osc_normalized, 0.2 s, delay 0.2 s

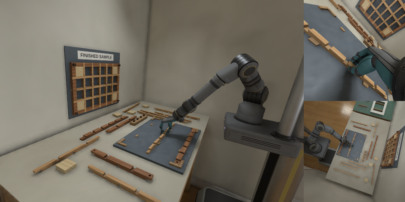R 486 219 828, 2 5 -100, 100 -3 2, 7, tips 13 29 104, 20 49 105, 5 49 104. Base. Camera 249 992 1236, 39 -88 -27, -90 -43 9

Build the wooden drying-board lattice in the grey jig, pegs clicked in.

[0.002, -0.006, -0.006, 0.000, 0.000, 0.000, 0.79, -0.006, -0.051, 0.013, 0.001, 0.032, 0.007, -0.001, 0.025, 0.007, 0.000, 0.000, 0.000]
